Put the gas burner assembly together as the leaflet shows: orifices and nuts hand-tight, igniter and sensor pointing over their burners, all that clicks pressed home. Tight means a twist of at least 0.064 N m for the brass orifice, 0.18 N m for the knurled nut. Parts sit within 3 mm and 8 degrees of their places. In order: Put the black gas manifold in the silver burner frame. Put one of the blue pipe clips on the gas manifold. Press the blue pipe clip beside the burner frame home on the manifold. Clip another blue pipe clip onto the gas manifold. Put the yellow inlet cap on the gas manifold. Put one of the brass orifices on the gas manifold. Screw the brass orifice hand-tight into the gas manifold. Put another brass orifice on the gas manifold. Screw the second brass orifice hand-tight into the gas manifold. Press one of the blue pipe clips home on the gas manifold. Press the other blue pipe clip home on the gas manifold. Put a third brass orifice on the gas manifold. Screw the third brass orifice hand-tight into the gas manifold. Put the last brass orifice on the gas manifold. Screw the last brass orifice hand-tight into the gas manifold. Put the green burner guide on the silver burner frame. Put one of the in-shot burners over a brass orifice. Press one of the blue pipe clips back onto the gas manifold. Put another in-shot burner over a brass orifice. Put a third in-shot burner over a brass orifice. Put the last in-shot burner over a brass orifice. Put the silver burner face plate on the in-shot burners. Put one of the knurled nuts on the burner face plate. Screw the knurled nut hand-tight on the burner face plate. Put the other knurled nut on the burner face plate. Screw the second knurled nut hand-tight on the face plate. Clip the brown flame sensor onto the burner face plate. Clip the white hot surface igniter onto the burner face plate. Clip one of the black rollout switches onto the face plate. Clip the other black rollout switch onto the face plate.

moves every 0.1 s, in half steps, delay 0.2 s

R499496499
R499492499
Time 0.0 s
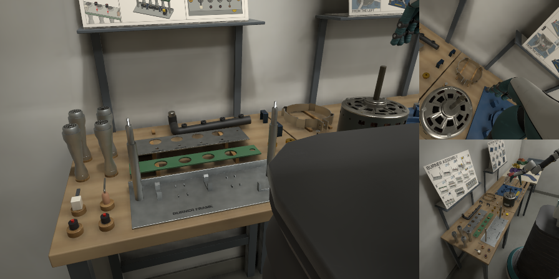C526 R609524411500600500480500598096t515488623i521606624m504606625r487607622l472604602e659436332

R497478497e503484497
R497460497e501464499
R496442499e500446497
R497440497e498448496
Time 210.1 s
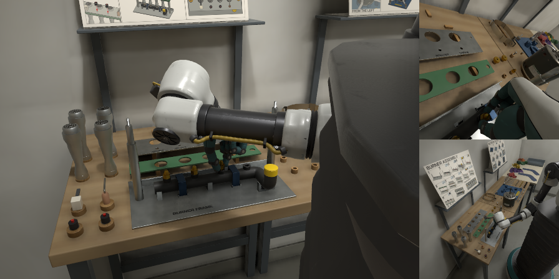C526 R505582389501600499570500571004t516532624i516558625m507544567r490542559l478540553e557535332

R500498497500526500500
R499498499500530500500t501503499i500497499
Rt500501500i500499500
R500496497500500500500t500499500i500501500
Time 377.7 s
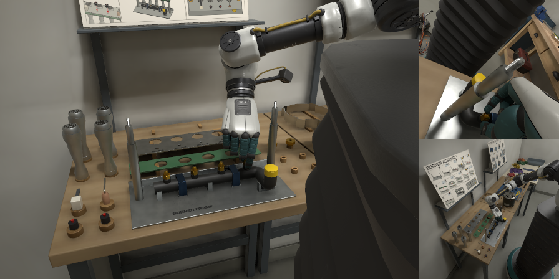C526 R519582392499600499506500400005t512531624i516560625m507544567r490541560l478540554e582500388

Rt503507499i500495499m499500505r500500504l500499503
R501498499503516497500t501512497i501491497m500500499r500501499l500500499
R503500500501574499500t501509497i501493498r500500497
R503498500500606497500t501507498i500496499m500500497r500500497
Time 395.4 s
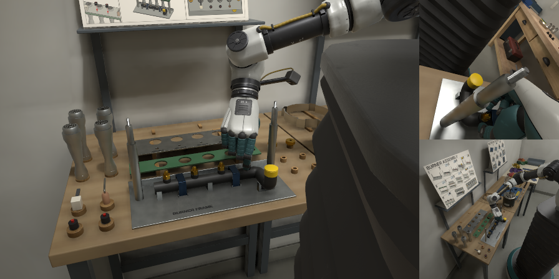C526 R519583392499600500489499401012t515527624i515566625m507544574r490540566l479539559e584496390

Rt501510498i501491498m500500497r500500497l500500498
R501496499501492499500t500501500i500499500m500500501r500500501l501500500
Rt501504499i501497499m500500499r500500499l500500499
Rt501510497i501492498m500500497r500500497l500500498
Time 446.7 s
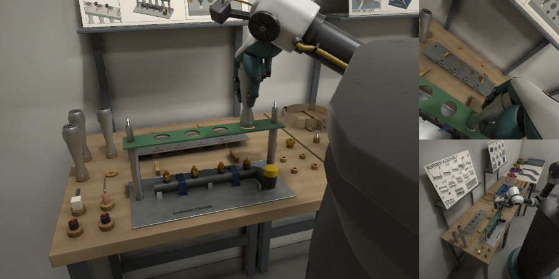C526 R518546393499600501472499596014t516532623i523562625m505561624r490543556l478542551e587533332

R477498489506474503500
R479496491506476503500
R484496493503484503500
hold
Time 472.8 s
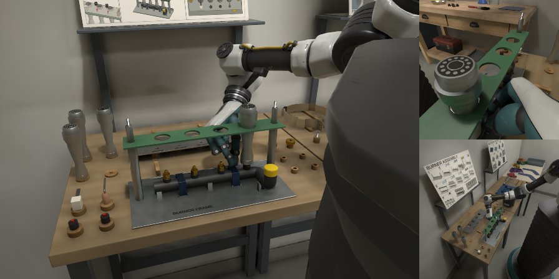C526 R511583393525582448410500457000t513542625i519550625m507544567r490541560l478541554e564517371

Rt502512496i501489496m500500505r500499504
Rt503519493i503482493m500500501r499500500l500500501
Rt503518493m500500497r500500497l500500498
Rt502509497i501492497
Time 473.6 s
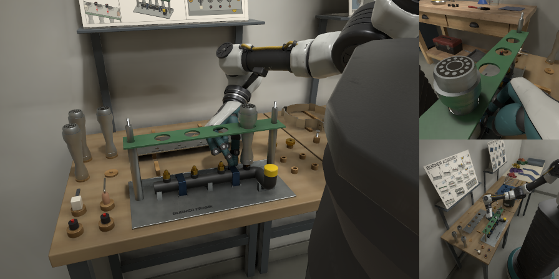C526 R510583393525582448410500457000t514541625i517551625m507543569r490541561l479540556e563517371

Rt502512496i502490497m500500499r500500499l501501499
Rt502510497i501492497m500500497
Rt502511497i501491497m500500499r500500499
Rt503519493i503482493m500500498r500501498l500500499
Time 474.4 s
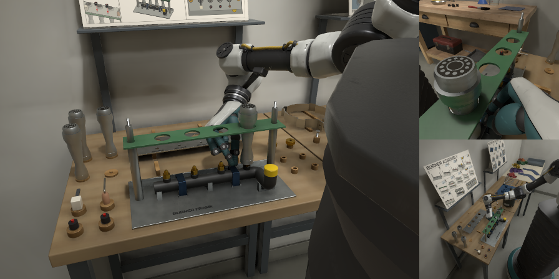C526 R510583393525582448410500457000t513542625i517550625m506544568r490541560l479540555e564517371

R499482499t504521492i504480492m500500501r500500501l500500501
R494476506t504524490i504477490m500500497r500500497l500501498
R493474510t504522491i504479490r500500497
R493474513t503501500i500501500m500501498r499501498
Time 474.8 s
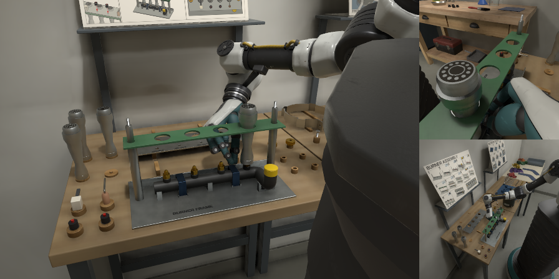C526 R510581393525582448410500457000t513542624i517551625m506544569r490541562l479540556e565517371

R493472519t504507498i501495498m500500502r500500502l501499501
R489470526t505521491i504479491m500500501r500500501l501499500
R488472530t504523490i504477490m500500498r500501498l500500499
R487472531501500501500t505520492i504480491r500500497l500501498
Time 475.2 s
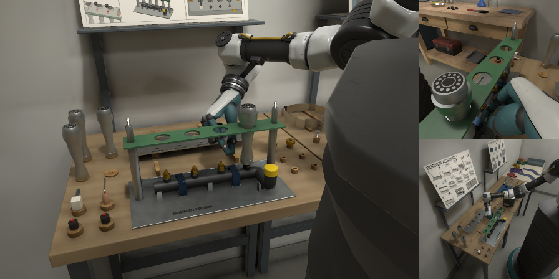C526 R509576397525582448410500457000t513542625i517552626m506544568r490541560l479540555e564515373

R488474527509508503500t504503499i500498499m500500499r500501499
R488476521516518504500t505508498i501494498m500500502r500500502l500499502
R489480514521524504500t506521492i504480491m500500501r500500501l500500501
R489478514524526507500t505523491i504477490m500501499r499501499l500500499
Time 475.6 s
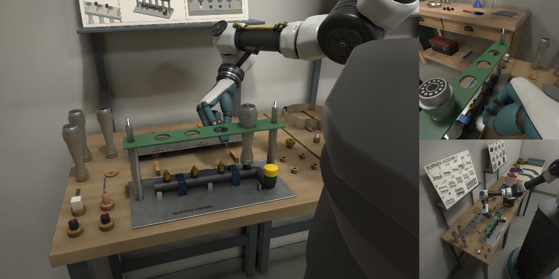C526 R506572403522584450408501460000t512542624i517551626m506544566r490542559l479541553e559511376

R488478513524526507500t505517494i503483493m500501498
R488480513524526507500t505508498i501493498m500500499r500500499
R488480513523526505500t505500500i499502500m500499503r500499503l501499502
R486482514523524505500m500499506r500498505l501499504
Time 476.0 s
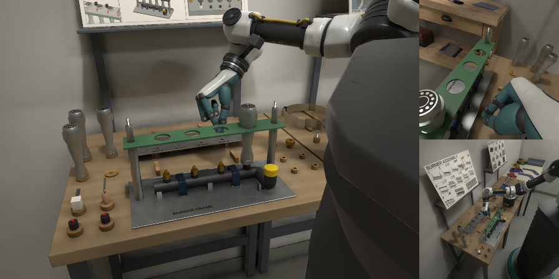C526 R503569407512591461403502477000t510543624i518548625m506545565r490542558l478541553e572513376

R486480514524524507500m500499506r500499505l501499505
R486482514523524508500m500500504r500499504
R492484509517518505500m500500503l500500502
R494490503r500500502l500500502
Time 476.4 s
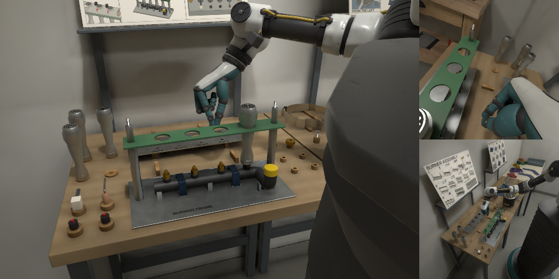C526 R500566411503597475400501493000t512539625i517549625m506543571r490541563l479539557e582514374

hold
hold
hold
hold
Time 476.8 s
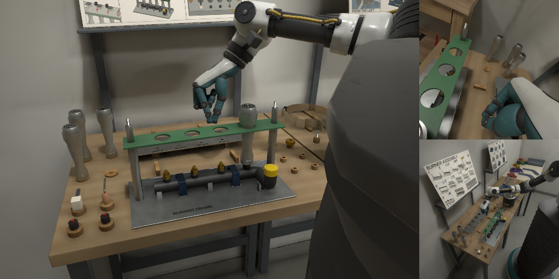C526 R499565412500598480400500499000t512539625i517549625m506543574r490540566l479539560e585514373

hold
Rm500500501
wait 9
R480494486
R456490474503498500500
R431484459
R418480452503496500500
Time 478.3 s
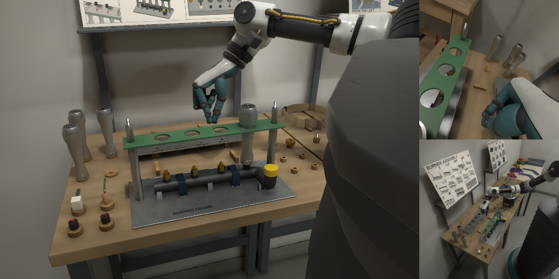C526 R498565411500598480400500499000t512539625i517549625m506543575r490540566l479539560e584515373

R413478447506498500500t503500500i499505501
R411476445507498501500t503501500i499504501
R418476447508502500500t503488500i498518502
R424472449508504500500t502495500i499510501
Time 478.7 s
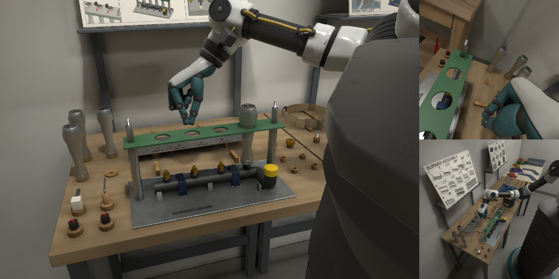C526 R484562403500598482400500497000t512539625i517550625m506543575r490540566l479539560e570521366

R441472455508508500500t501490499i499514499
R457470461510512501500t500482499i499523499
R478480476t500481499i499522498
Ri500514499
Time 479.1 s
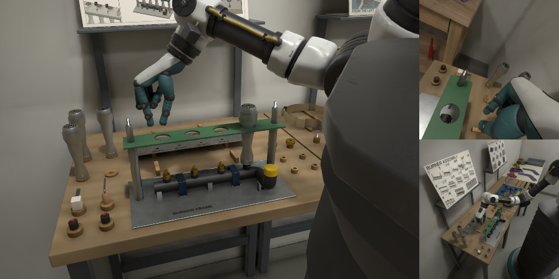C526 R469557394500599487400500500005t515531625i516560627m506543575r490540566l479539560e555525355

Rt500494500
hold
hold
hold
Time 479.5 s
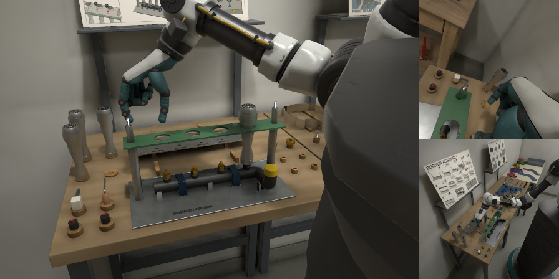C526 R466555392499599490400499504034t515513624i515581626m506543575r490540566l479539560e552526351

B501499500
B506493500
B516483500
B527472501
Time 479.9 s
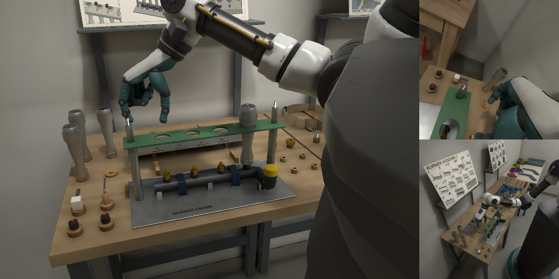C526 R466555392499599490400499504035t515512624i515581625m506543575r490540566l479539560e552526351

B535464501
B538461501
B535464500
B526473500
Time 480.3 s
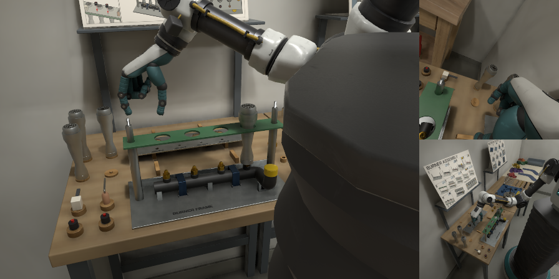C526 R463554401499600491400499504035t515512624i515581625m506543575r490540566l479539560e548526365

B515484500
R507486479503500500500
hold
hold
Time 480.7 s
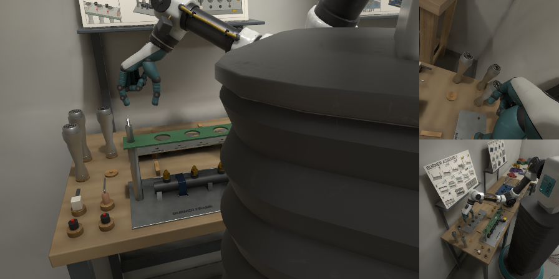C526 R457556423499599489400500504035t515512624i515581625m506543575r490540566l479539560e543527380

hold
hold
hold
hold
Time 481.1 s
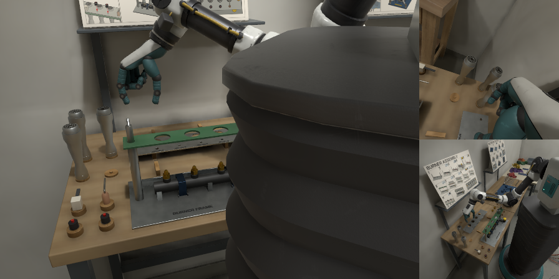C526 R458554419499600491400500504035t515512624i515581625m506543575r490540566l479539560e543527380

hold
hold
hold
hold
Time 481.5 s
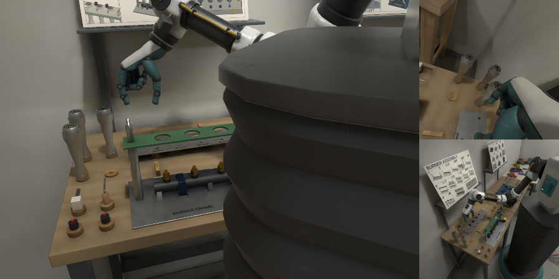C526 R457555421499599490400500504035t515512624i515581625m506543575r490540566l479539560e543526380

R477494498503508500500
R453490497503516500500
R426490490506524500500
R415492491510526498500
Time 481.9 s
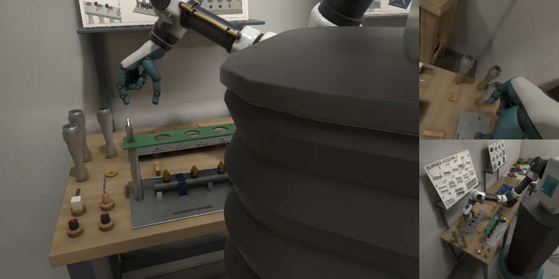C526 R456555421499600491400500505035t515512624i515581625m506543575r490540566l479539560e542526380

R415496502511524497500
R427500516511522497500
R444508527510518498500
R458512526508514500500
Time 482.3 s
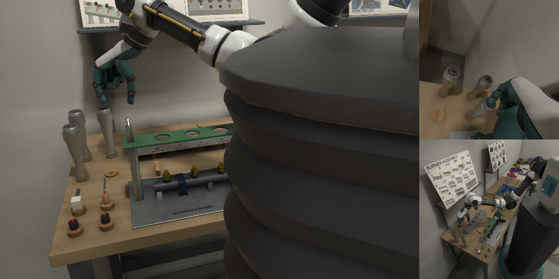C526 R441554420499600495402500521035t515512624i515581625m506543575r490540566l479539560e526523372

R476508519506508500500
hold
hold
hold
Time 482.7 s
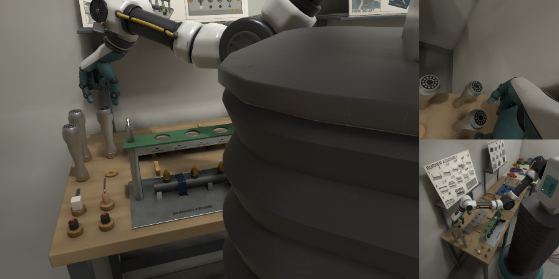C526 R432556426500600500405500530035t515512624i515581625m506543575r490540566l479539560e518518372

hold
Ri500502500
Rt500495501i501508501m500501511
Rt500486501i504515501m499509532
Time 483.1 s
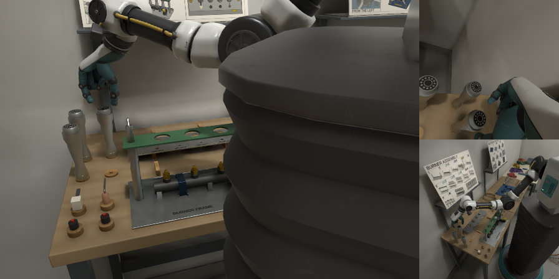C526 R432556426500600500405500530035t515512624i515581625m506543575r490540566l479539560e518517372

Rt500480499i506520499m499537546
Rt500482498i506513499m501559536
Ri505508498m501544516
Rm501527502
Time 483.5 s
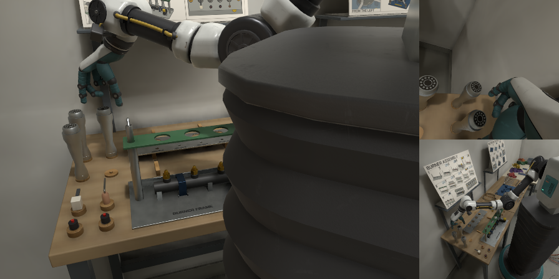C526 R432556426500600500405500530073t515495625i520601626m505566618r490540566l479539560e518518372

Rm500511499
hold
hold
hold
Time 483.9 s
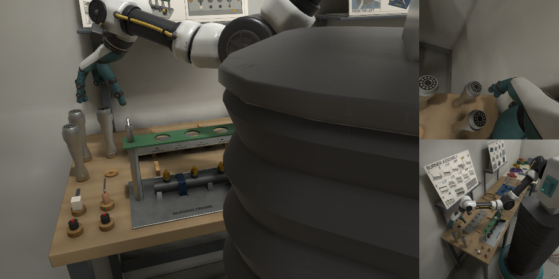C526 R432556426500600500405500530096t515488623i524605624m506605625r490540566l479539560e518518372

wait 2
R501504496t500517502i500485501m500488500
R501514496
R503528494t500515501i500488500m500488500
R501534496t500510500i500489500m500488500
R501534496t500505500i500495500m500488500
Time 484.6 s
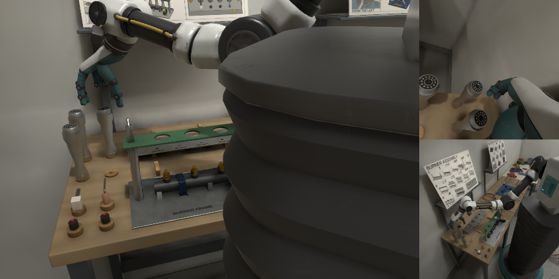C526 R432558426500600500405500530079t515501625i524592626m506597625r490540566l479539560e518518372

R500528497t500505500i500495500m500495500
R501518499t500499500i500501500
R501510499t500505500i500497500m500499500r500500499l500500499
R501502499t500502500m500497500r500499500l500499500
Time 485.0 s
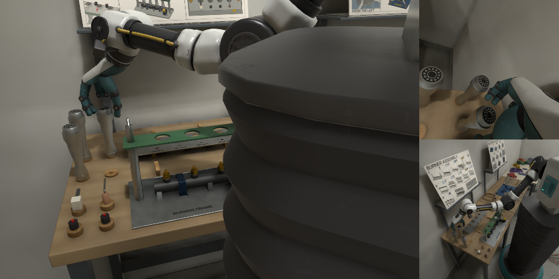C526 R432565426500600500405500530059t515510625i524584626m506584625r490540566l479539560e518518372

Rt501506500i499496500m500496500r500500499l500500499
Rt500499500i500499500m501500500r500500501l500500501
Rt500499500m500499500
hold
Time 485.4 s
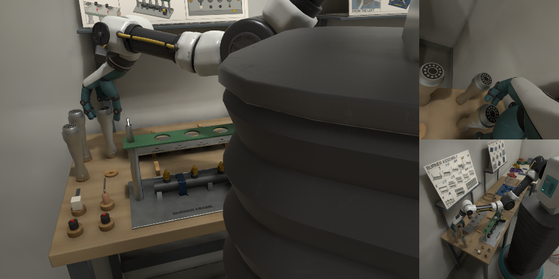C526 R432566426500600500405500530052t515514625i523581626m506582625r490540565l478539559e519518372

Rt500504500i500495500m500495500
Rm500495500
Rt500504500i500495500m500495500
Rt500504500i500494500m500495500
Rt500505500i500494500m500495500
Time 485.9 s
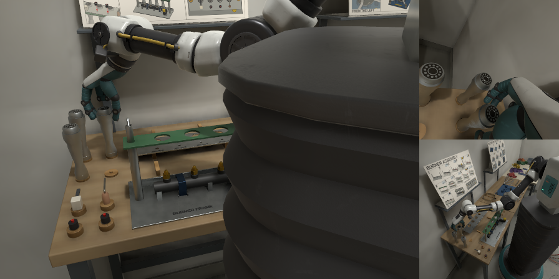C526 R432566426500600500405500530046t515516625i524576626m506577625r490540566l478539560e519518372

Ri500494500m500495500
Rt500505500i500494500m500495500
Rt500501500i500499500m500495500
Rm500495500
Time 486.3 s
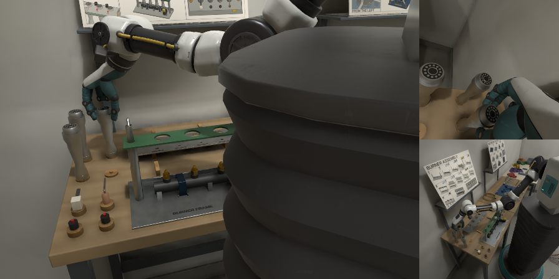C526 R432566426500600500405500530035t515520625i524570626m506571625r490540566l478539560e519518372

Rt500504499i500497499m500499500
Rt501513498i499493499m500497499r500500498l501500498
Rt501521495i499489497m500494497r500500497l501500497
Rt502525494i498487497m500490496r500500497
Rt502523494r500500497l501500497
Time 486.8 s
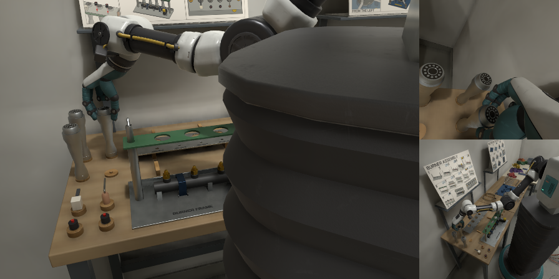C526 R432566426500600500405500530033t515521625i524569626m506569626r490540566l479539560e519518372

R500482497i498487497r500500497
R501466496r500500497l501500498
R507448493500496500500r500500497l500500498
R518444487500490500500
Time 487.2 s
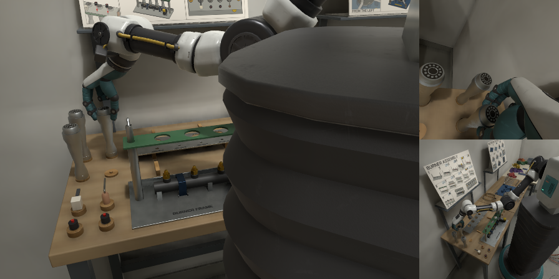C526 R432566426500600500405500530031t515522625i524569626m506568625r490540562l479539556e519518372

R535446478500476500500r500501497l500500498
R549454469500466500500
R559460465500458500500
R563464463499458499500r500501498l500501499
